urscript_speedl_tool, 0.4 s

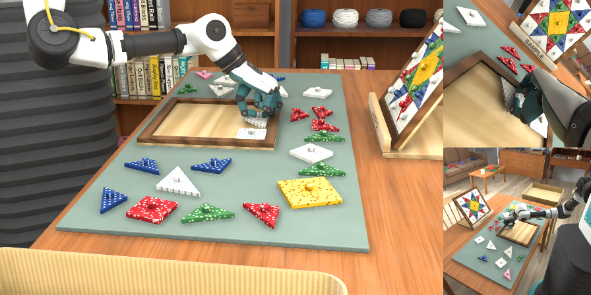R 76 392 1076, 0 100 0, 100 0 -6, 3, tips 18 32 106, 18 57 108, 7 44 64, -10 42 57, -22 41 53. Base. Camera 414, -1 39 92, 100 3 0

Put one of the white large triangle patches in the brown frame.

speedl(in_tool([-0.006, 0.008, 0.003, 0.00, 0.00, 0.00]), a=5)
rq_move(255)
set_thumb([0.000, 0.000, 0.000])
set_index([0.000, 0.000, 0.000])
set_middle([0.000, 0.000, 0.000])
set_ring([0.000, 0.000, 0.000])
set_little([0.000, 0.000, 0.000])
set_base([0.000, 0.000, 0.000])
